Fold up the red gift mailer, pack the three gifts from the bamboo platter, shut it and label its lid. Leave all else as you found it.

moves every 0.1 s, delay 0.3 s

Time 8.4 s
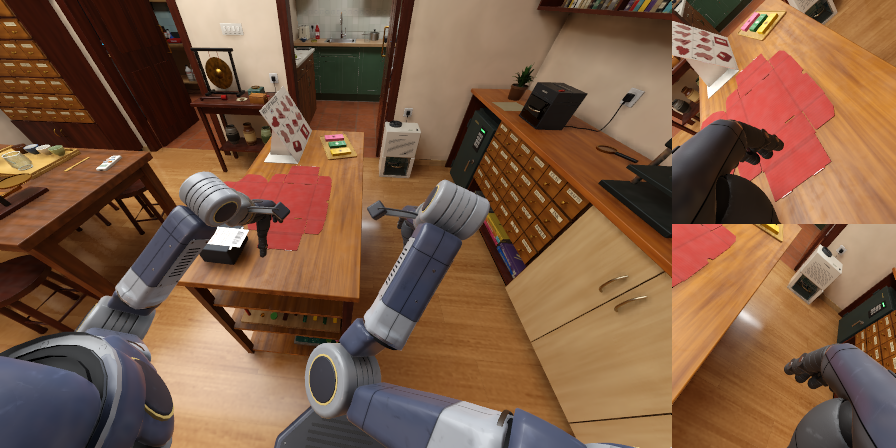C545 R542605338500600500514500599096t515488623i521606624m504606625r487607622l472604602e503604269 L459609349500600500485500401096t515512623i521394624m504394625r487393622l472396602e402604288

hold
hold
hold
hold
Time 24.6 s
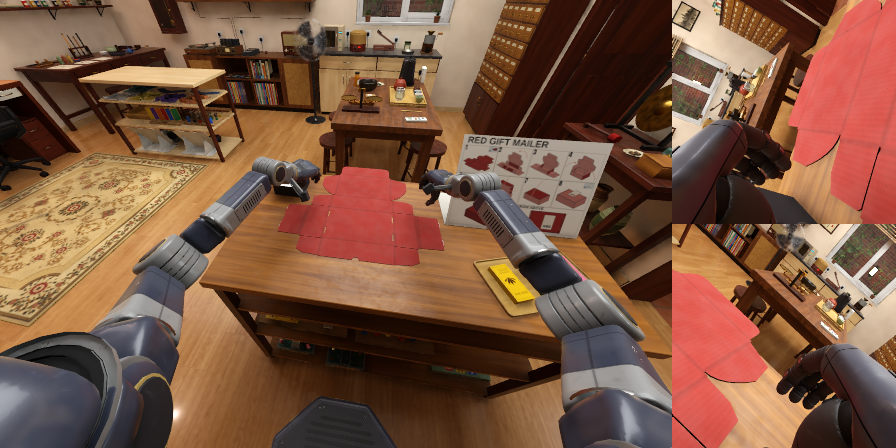C545 R578622406496592538490462592051t515514624i521580625m504580625r488580622l473582609e599592286 L477622421495587549430532436050t515486624i521420625m504420625r488420622l473418609e424593312

R499522502 L501521502
R498514497 L501514497
R495506493 L503507492
R492503488 L504502486
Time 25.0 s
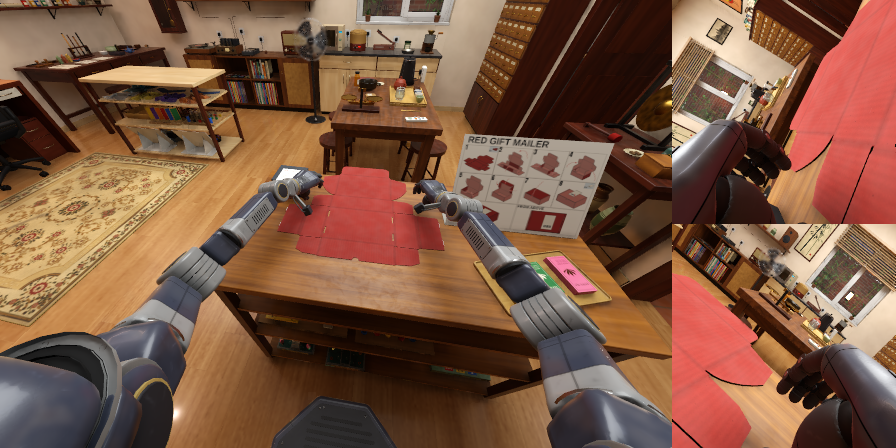C546 R578635412495587549491451587051t515514624i521580625m504580625r488580622l473582609e593598286 L479635426503583556434543439050t515486624i521420625m504420625r488420622l473418609e430600310

R492502477 L502502474e483511486
R495501466500499501500t501497500 L500502464t502502501
R498501461t501495500e512522467 L499501459t503504501
R498501461t502495500 L499501458499499499500
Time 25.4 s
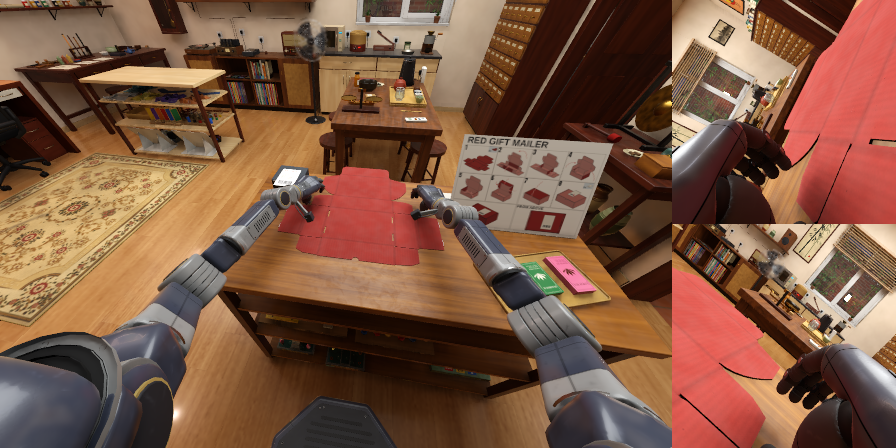C545 R575636407495587550491450586047t514518624i521580625m504580625r488580622l473582609e594603282 L480637420502582557434544439048t513483624i521420625m504420625r488420622l473418609e426603306

R498501462499499500500t501495500 L498501460t504505501
R498501463t501495501 L498502460499499500500
R498501463t501495501 L498502460t504505500
R498501462t501495501 L498502460t504506500
